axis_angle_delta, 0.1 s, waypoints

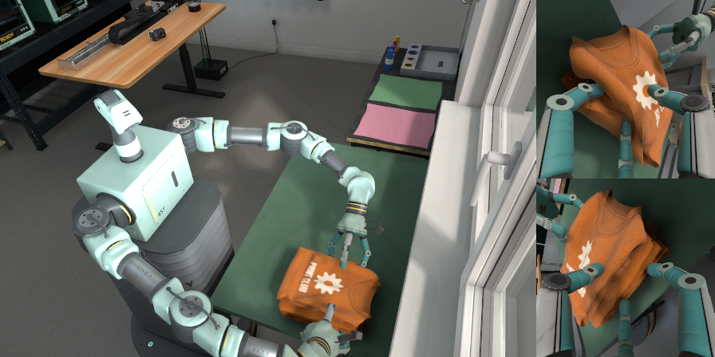R 663 -126 73, -3 76 -64, 3 -64 -76, 70, tips 0 -43 147, 36 22 146, -38 21 146. L 650 58 93, 4 -80 -60, 3 -60 80, 69, tips 0 43 147, 38 -21 147, -36 -20 147. Base. Camera 796 -624 1094, -35 64 -68, 91 40 -9

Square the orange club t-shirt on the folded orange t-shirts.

right position: 0.0 0.2 0.0; rotation: 0.73 0.28 -0.62 0.4; gripper: 6.8; thumb: 0.0 0.0 0.0; index: 0.0 -0.3 0.0; middle: 0.2 -0.1 0.0
left position: -0.1 -0.1 -0.5; rotation: 0.52 0.70 -0.48 0.5; gripper: 7.3; thumb: 0.0 0.0 0.0; index: 0.2 -0.4 0.1; middle: -0.2 -0.2 0.0
base: 0.0 0.0 0.0
